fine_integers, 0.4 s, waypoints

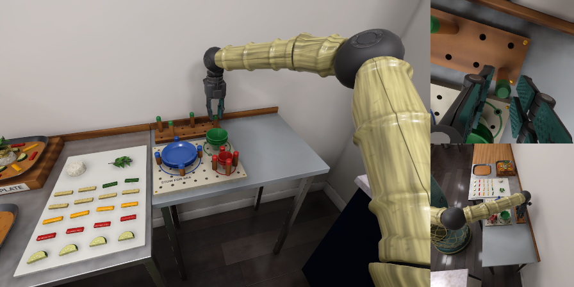R 915 -61 90, 0 0 -100, 17 -99 0, 32. Base. Head -4 39. Camera 136 -6 550, 78 -5 -63, -7 -100 0
91505,-6105,8955,31268,2717,-34,3158,0,0,0,-702,6809

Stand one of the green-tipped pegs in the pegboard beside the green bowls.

91595,-6223,8898,31272,2712,-34,0,1,1,1,-708,6809
